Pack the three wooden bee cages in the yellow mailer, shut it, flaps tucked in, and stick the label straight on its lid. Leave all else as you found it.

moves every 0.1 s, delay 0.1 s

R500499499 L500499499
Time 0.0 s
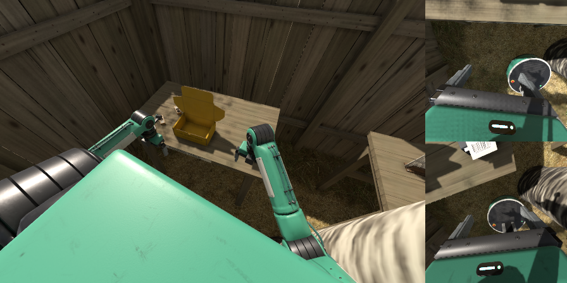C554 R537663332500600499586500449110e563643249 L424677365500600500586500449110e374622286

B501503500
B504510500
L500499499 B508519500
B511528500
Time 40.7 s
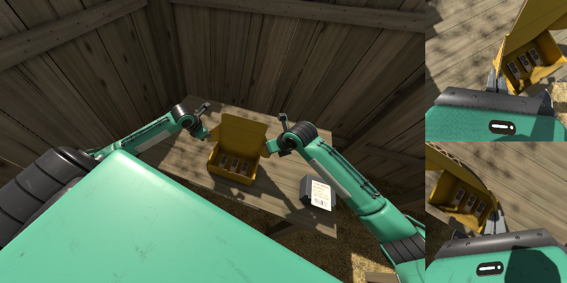C554 R557648343493592539598498521002e614618249 L494653368543585531556502417002e392629306

R488502495504525500500 L509502486503476497500
R487502495504525500500 L509502486503476496500
R487503495505524500500 L510503486505477495500
R487504494507523500500e479515502 L510505487507477493500
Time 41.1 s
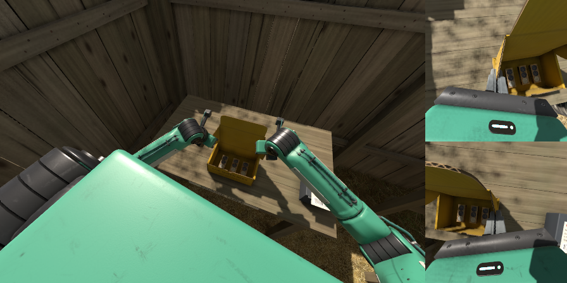C554 R552649342508590544599497486002e607623250 L497654363533581548580503440002e399638298

R487507492509520500500e482515496 L509507486510480491500
R488510490511517500500e484517490 L507510486513484490500
R489514487514511498500e490517483 L504514486517490489500
R491518485515504496500 L500518487521495489500
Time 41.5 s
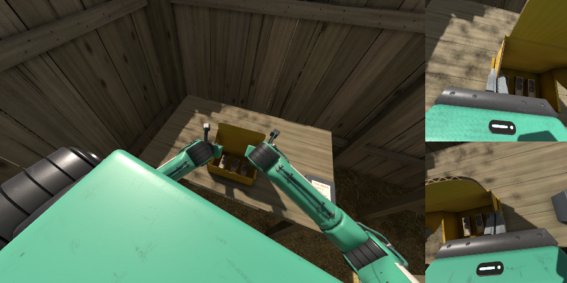C554 R547653339525580555590502457002e599631248 L499657358525567570594499467002e407648280

R493520485515499494500 L498521489522500490500
R495520487514497492500 L497522491521503492500e491496453
R496517490510496492500 L497519493516504495500
R498514494506496494500 L498516495510504498500
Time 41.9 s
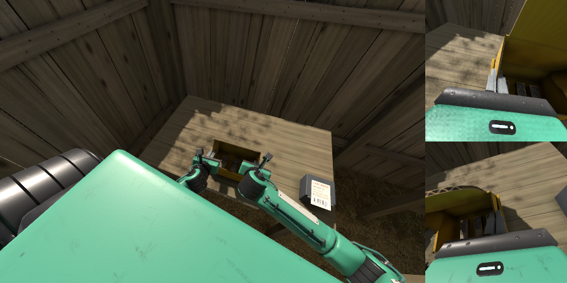C553 R545660334532561573591503458002e600637237 L498664355533533588594498466002e403647256

R499508497502497497500 L500511496504503500500
hold
R498502500
hold
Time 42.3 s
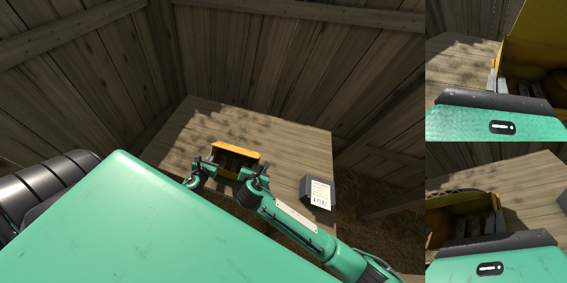C553 R545663332532555577592502460002e600638234 L498666355535525590593499464002e405647247

R499499500500500500500
hold
R500499500
hold
hold
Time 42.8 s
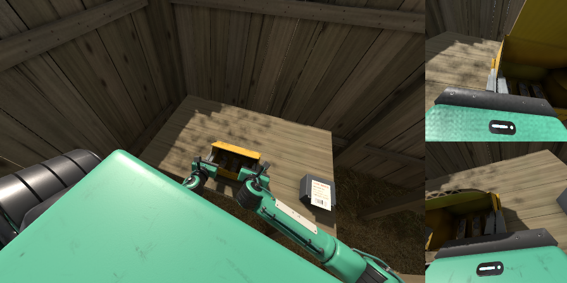C553 R545662332533554577592502460002e600638233 L498667354535525590593499464002e405647247

R500499499500500500500
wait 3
R500499499500500500540
R500499499500500500540
R500499499500500500540
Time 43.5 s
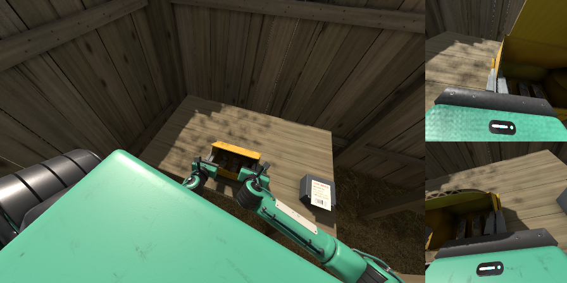C553 R545662332533554577592502460014e600638233 L498667354535525590593499464002e405647247

R500500500500500500540
R500500500500500500537
hold
R499499498
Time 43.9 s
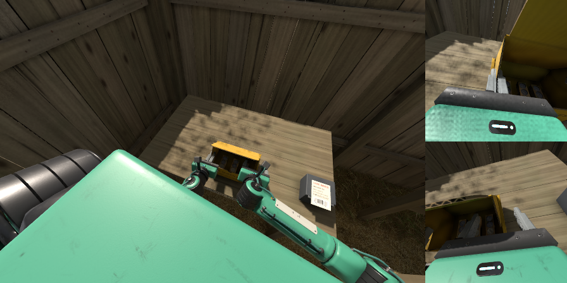C553 R545662332533554577592502460080e600638233 L498667354535525590593500463002e405647247

R496496492497499500500
R493491485496498499500
R491481478497498498500
R489474473495496497500e503497503
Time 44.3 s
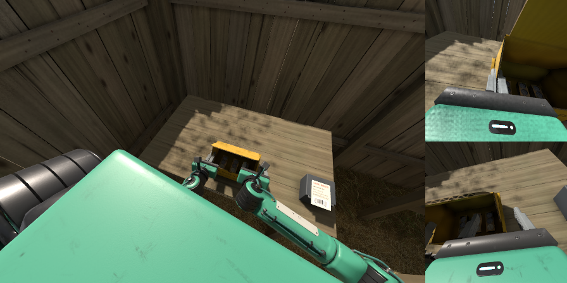C553 R542658326532557576592499462080e600638232 L498667354536525590593500463002e405647247

R491468478489491492500e507489516
R494464487483485488500e509481528
R495463495481482488500e509476535
R496463500481481489500
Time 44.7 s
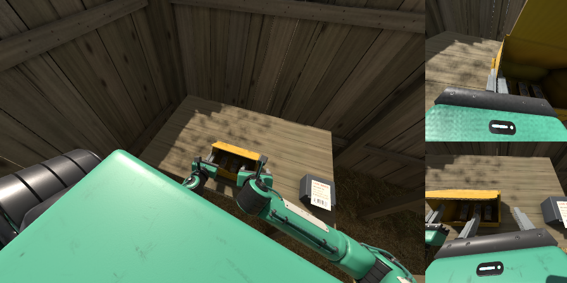C553 R539643320526569568597480484080e604631242 L498667354536525590593499463002e405647247

R496463504482479489500
R495463507483478490500
R494468512484478491500
R494474517485477491500
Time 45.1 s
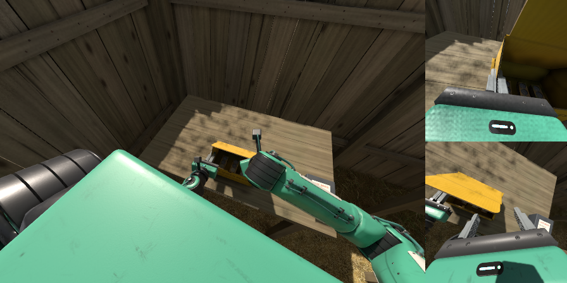C553 R537628324517582555591466523080e606618258 L498667354536525590593500463002e405647247

R493484522486476491500
R492492527486476490500e502460531
R492499530487477490500e502455531
R493503532488476490500e495464527
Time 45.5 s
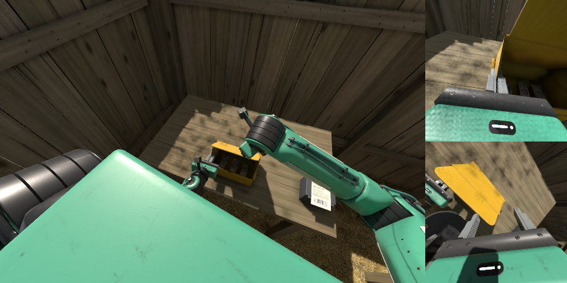C553 R534624335512590541570463561080e606601272 L498667354536525590593500463002e405647247

R493507532488476491500e488474523
R493509529489476491500e485480520
R492515517491480493500
R491521503493485495500
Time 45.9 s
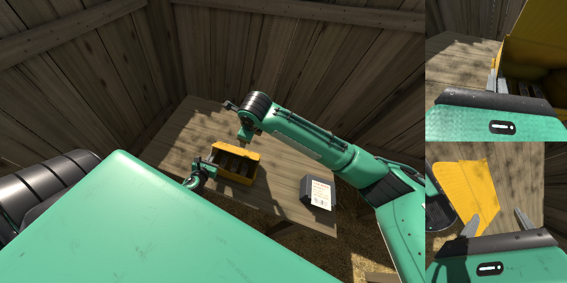C554 R531628347512595530542468585080e601593279 L498667354536525590593500463002e405647247

R491520490497492497500
R492518481
R494520480
R496523485499500501500
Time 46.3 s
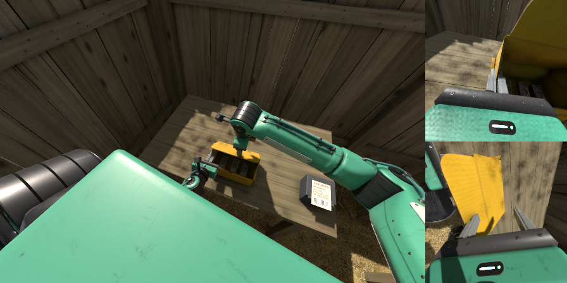C554 R527637342512595527532470590080e599597279 L498667354536526590593499463002e404647247

R498527492
R501529498498500501500
R504528505496500501500
R506527509495500501500
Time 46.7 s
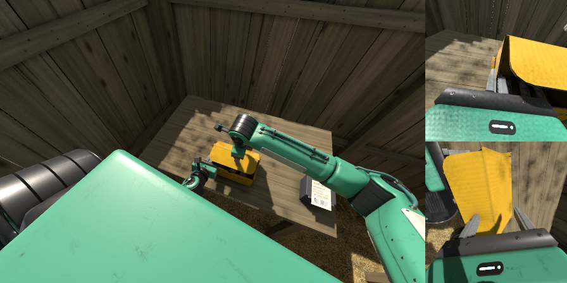C553 R526647341510597523532475591080e598601278 L498668354536525590593500463002e405647247

R507530513497500501500
R505524512499500501500
R504512506
hold
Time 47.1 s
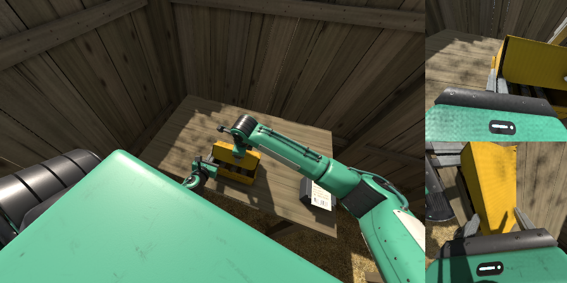C554 R528656345509598517532481593081e595604277 L498668354535527590593500464002e404647248

R501501500
R501500500
R501500500501500499460
R501501500
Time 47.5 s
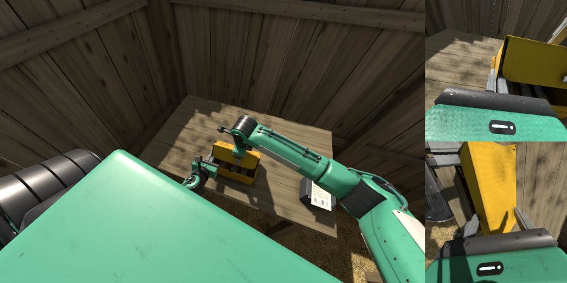C554 R528657345509598518532480593066e595604277 L498668354534528590593500464002e405647248

R500501500
R500500499
R500500499501500501497
R500500499
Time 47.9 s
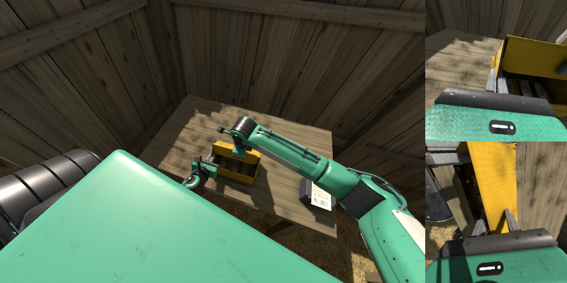C554 R528658345509598519532479592039e596604276 L498668354535528590593500464002e404647248

R500499499500500500500
hold
hold
L501500498500501499514
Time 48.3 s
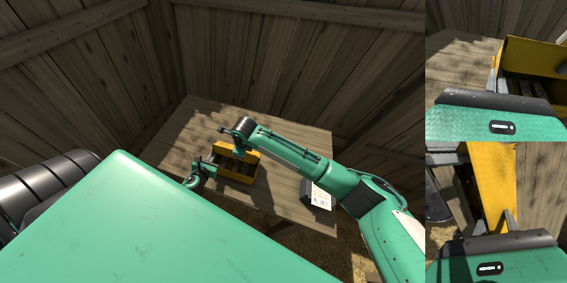C554 R528658345509598519533479592039e595604276 L498668354535528590593500464002e404647248

hold
hold
R500500499
L498497496
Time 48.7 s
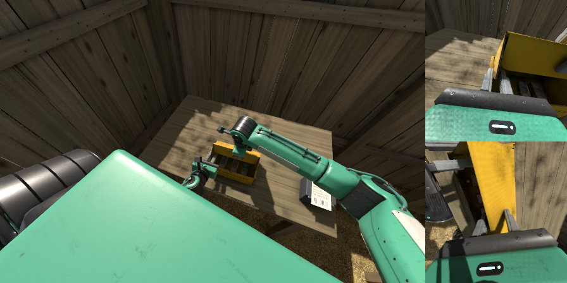C554 R528657345509598519533479592039e595604277 L498668354536527589593499463016e404647248

L494495490
L490493483
L488492476
R499503497502500500500 L484490479
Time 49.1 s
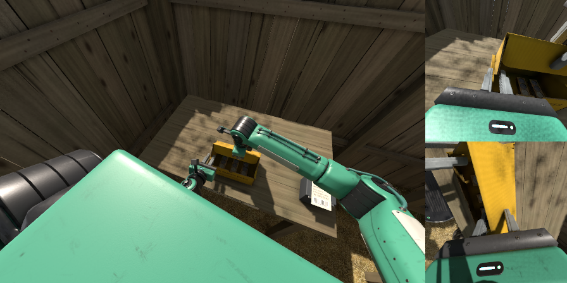C554 R528657345509598519533479592039e595604277 L495666348536527589593499463016e401645244

R498507494506501500500 L476489490e478484492
R497512492510501499500 L469489500e472482501
R497516491512501497500 L465489506e470481504
R497517491511501496500 L469490507e474483505
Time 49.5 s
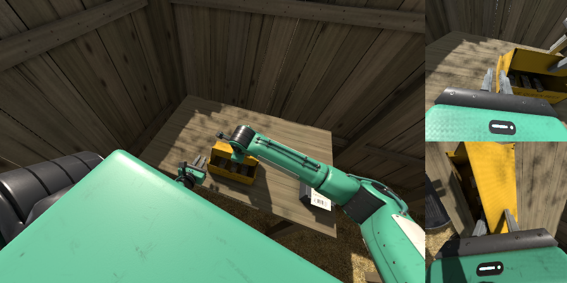C553 R527661343511595530533468589039e597607274 L483662345536527589593499463016e392638239

R498515493508500497500 L476492505
R499510495505500498500 L486495503
R500506497 L494497501
R501503498500500500500
